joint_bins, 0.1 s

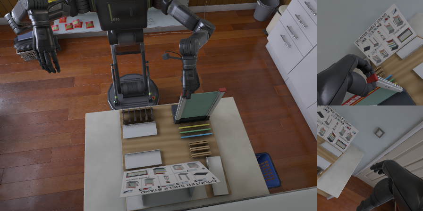R joints 101 52 -56 98 -104 104 -140, 470 -283 1317, 0 0 -100, 100 0 0, 96, tips 15 -12 123, 21 106 124, 4 106 125, -13 107 122, -28 104 102. L joints 82 40 -58 82 56 -83 31, 610 253 1166, 4 4 -100, -100 5 -4, 14, tips 14 -32 124, 24 -61 125, 7 -61 126, -10 -43 56, -22 -42 51. Torso joints 377. Base. Camera 1096 19 1981, -47 11 -88, 15 99 4

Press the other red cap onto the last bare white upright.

128 128 128 128 128 128 128 255 128 128 128 128 128 128 128 128 128 128 128 128 128 128 128 128 128 128 129 128 128 128 0 128 128 128 128 128 128 128 128 128 128 128 128 128 128 128 128 128 128 128
